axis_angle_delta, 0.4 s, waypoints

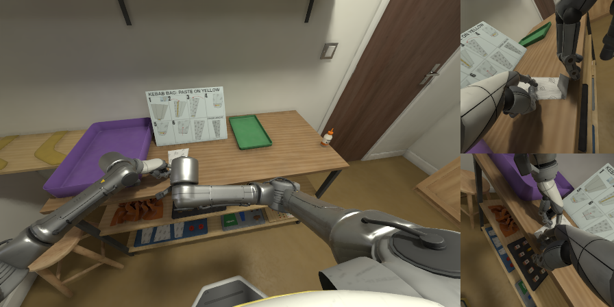R 500 87 43, -13 -5 -99, 91 39 -14, 34, tips 20 60 130, 28 113 132, 7 107 141, -12 91 134. L 634 180 5, 4 -5 -100, -62 78 -6, 0, tips 27 -84 102, 31 -120 131, 5 -43 69, -10 -41 64. Base. Head -14 44. Camera 133 -18 603, 70 -17 -70, -24 -97 0

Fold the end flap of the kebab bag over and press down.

right position: 0.1 0.0 0.0; gripper: 3.9; thumb: 0.9 4.1 -2.5; index: 0.1 3.9 -2.4; middle: -0.2 5.7 -2.8; ring: -0.6 5.9 -2.2
left position: -0.1 0.1 -0.6; rotation: 0.81 0.58 0.10 1.6; thumb: 0.0 0.0 0.1; index: -0.1 0.6 0.2; middle: 0.0 0.0 -0.1; ring: 0.0 0.0 0.0
base: 0.0 0.0 0.0
